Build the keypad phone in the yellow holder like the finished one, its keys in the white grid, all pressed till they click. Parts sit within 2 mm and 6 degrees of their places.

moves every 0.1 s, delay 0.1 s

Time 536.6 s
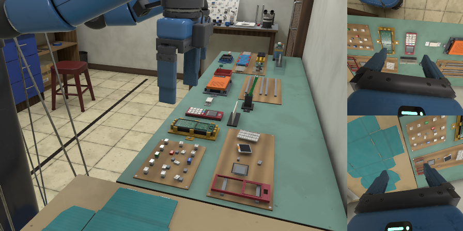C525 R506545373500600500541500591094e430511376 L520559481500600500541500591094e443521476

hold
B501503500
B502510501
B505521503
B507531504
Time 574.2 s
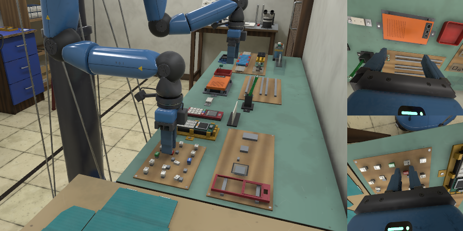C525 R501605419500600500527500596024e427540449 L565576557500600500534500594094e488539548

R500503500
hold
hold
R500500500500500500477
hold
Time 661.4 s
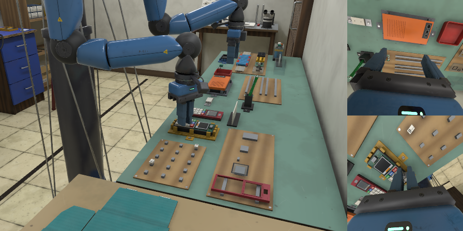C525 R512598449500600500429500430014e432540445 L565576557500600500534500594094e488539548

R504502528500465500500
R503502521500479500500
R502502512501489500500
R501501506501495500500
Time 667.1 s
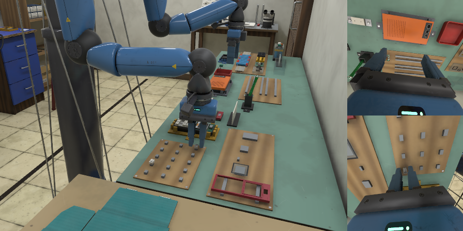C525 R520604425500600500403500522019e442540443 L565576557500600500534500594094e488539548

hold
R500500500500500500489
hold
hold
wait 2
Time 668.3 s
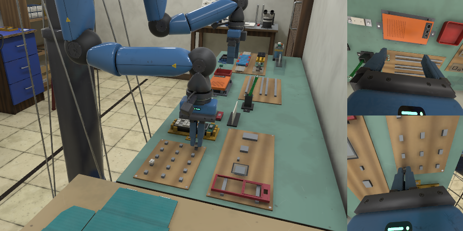C525 R520602425500600500403500522009e442540443 L565576557500600500534500594094e488539548

R493489518500501500500
R489493531500503500500
R485496542501504500500
R484499544501504500500
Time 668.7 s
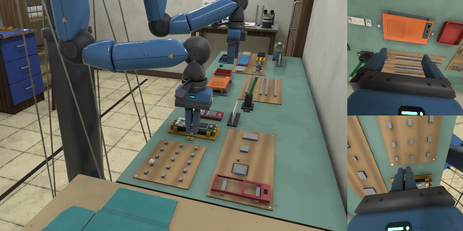C525 R516598436500600500403500525009e438540445 L565576557500600500534500594094e488539548

R485501541500504500500
R489502531
R494503520501501500500
R497503511
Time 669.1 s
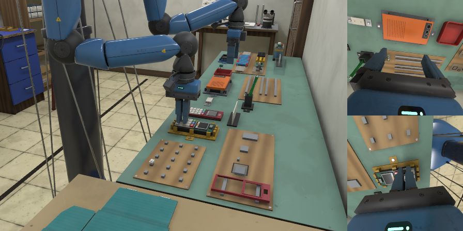C525 R510598451500600499404500529009e431540444 L565576557500600500534500594094e488539548

R498502506
hold
hold
hold
hold
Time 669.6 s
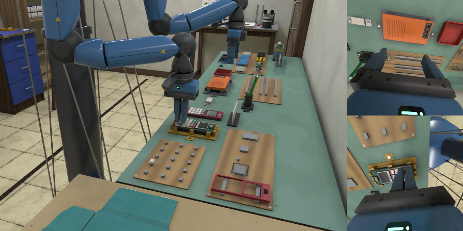C525 R509599454500600500405500530009e430540444 L565576557500600500534500594094e488539548

hold
R500502500
R501504500
R501504500
R500503500500500500505
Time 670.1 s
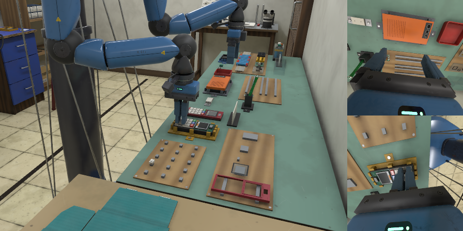C525 R510600454500600500405500530009e430540444 L565576557500600500534500594094e488539548

hold
hold
R500500500
hold
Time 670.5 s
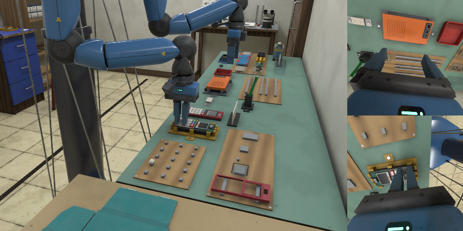C525 R509601454500600500405500530014e430540444 L565576557500600500534500594094e488539548

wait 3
R500497500
R501495500
R505496499
R509499497
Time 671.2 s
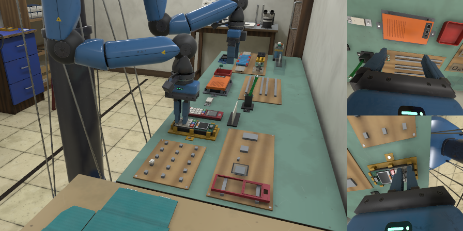C525 R510600454500600500405500530014e430540444 L565576557500600500534500594094e488539548

R507503497
R503507499
R500509500
R499510500
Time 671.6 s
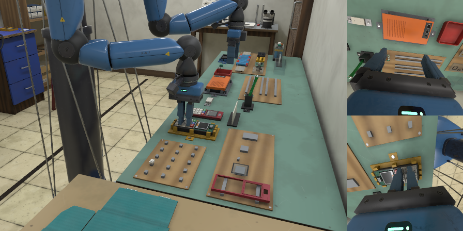C525 R513601453500600500405500530014e433540444 L565576557500600500534500594094e488539548

R499511500
hold
hold
R499500500
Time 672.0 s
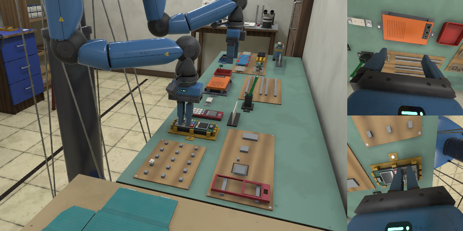C525 R512601453501600500405501530015e433540444 L564576557500600500534500594094e488539548

R498491499500500501504
R496490491500501500500
R490494482
R483498470500501500500
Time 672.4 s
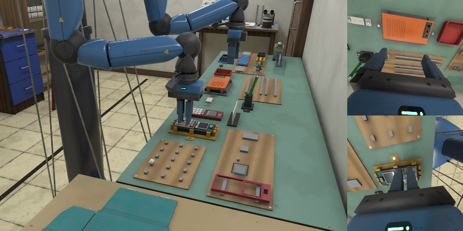C525 R511598450500600500405500531014e432540444 L565577557500600500534500594094e488539548

R479500460500502500500
R478500456500502500500
R478500455499502500500
R478500454499502500500
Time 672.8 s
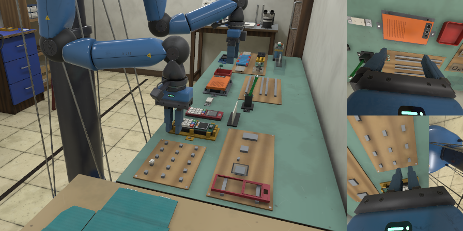C525 R503598432500600501406500533019e425539447 L564576557500600500534500594094e488539548

R477500454499502500500
R478501457499502501500
R481502461499502501500
R486503471
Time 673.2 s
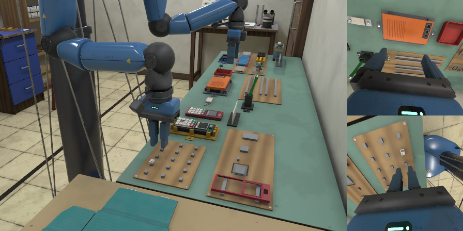C525 R494599413500600501407500536019e424539452 L565576557500600500534500594094e488539548

R491504482
R495503490
R498502494
R499501497
